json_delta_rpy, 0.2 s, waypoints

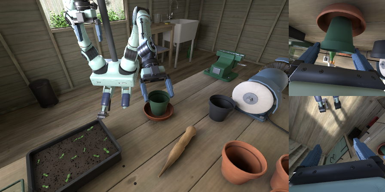R 292 58 253, 0 0 -100, 0 100 0, 94. L 526 411 87, 75 30 -59, -37 93 0, 94. Camera 979 424 411, -81 -13 -58, -13 99 -4

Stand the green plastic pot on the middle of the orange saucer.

{"right": {"position": {"x": 0.1, "y": 0.0, "z": 0.0}}, "left": {"position": {"x": 0.0, "y": 0.2, "z": -0.3}}}
